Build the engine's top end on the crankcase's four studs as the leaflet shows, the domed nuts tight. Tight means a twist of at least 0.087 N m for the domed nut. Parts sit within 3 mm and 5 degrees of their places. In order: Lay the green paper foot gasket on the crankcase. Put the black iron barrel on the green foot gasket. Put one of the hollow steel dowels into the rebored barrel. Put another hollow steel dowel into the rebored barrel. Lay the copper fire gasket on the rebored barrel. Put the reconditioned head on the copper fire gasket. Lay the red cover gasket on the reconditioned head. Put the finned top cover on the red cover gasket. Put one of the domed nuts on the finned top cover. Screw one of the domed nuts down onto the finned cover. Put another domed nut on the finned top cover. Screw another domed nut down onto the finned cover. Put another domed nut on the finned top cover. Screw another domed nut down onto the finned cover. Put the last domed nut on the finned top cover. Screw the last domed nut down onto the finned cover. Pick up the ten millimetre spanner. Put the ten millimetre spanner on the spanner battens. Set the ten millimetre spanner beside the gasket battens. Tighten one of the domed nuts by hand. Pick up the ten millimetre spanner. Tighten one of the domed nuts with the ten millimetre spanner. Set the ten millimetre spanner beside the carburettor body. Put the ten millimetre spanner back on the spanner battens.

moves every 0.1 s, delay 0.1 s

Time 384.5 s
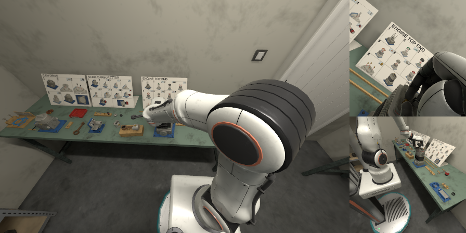C550 R470649387499595530499470595000t524552655i526578657m509563606r486557594l470555585e528533275 E503549

R498501500500536499500t501506497i501494497m499499496r500501497l500501497
R498501500500539499500t502511495i502490495m500499495r500500496l501500496
R497501500500540499500t502513495r500500496l501501496
R498501500500541499500i502490495m500500495r500500496l501501496
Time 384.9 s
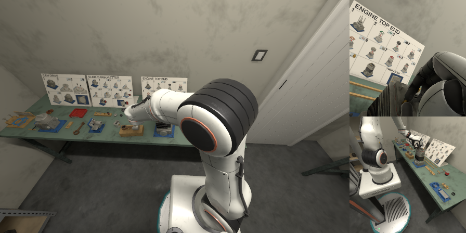C550 R471649387513595527544470585000t523551655i526576657m509562602r486557591l470556582e515538283 E503549

R498501501499541499500i501490494m500500495r500500496l501501496
R498501502499540500500r500500496
R499501502499538501500m500500496r499501496l500501497
R499501502499538504500m500500496r499501496l500501497
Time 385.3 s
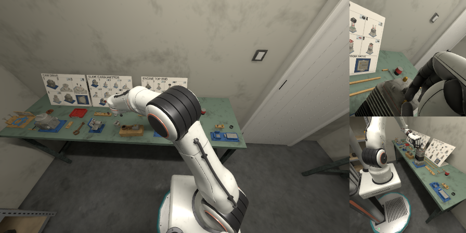C550 R471649386526596514585470544000t523552655i526576658m509562597r486557586l471557578e498551297 E503549

R501502502498543511500
R502503501500546517500i502489493m500501496r500501497l500501497
R502503501502548517500
R501503501504549514500
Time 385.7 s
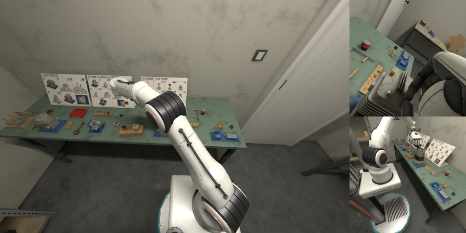C550 R470649385515599500598485486000t523553655i526577657m509562592r486558582l470558574e494565311 E503549

R500503501505548510500m500502498r500502498l500501499
R500502500506546509500
R500501500508540508500
R501500500510533507500
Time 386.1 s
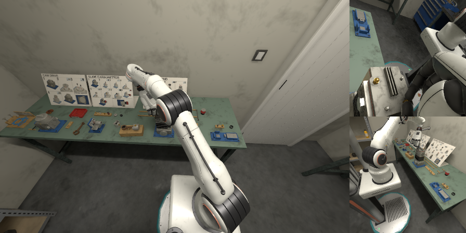C550 R469650385499600504565504424000t524553655i526578657m509564589r486560580l469560572e501569320 E503549

R501500500510531506500
R500501500509534505500
R500501501506531503500
R501501501503517502500
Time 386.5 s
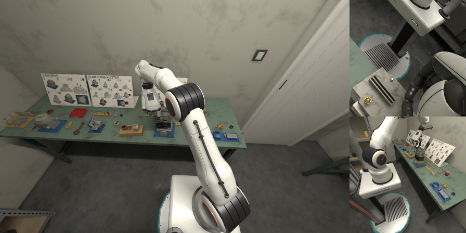C550 R468650386498598519519519404000t524553655i526578657m509564589r486560580l469560572e509560317 E503549

R502501501501505502500
hold
hold
R502498501t501506497i502493497
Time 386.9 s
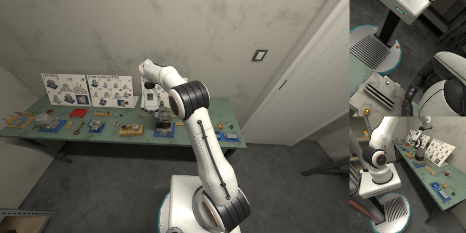C550 R468649386499598521503521402000t524553655i526578657m509564589r486560580l469560572e511558316 E503549

R502495501t500501500i500499500
R501493501501499500500t500499500i500500499
R502493500500495500500t500498500i499501499
R502494500497482500500t500496500i500501499
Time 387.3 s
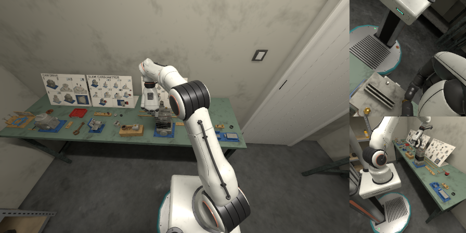C550 R468648386499598522504522402000t524554655i526579658m509564589r486560580l469560572e511558316 E503549

R502496500493468499500t500496500i499504499m500499502r500499501l500499501
R501499500491463497500t500496500i499506500m500501504r500497504l500500503
R500501499490464494500m500497510r500498509l501497507
R500501499491464492500m500497511r500500507l501498504
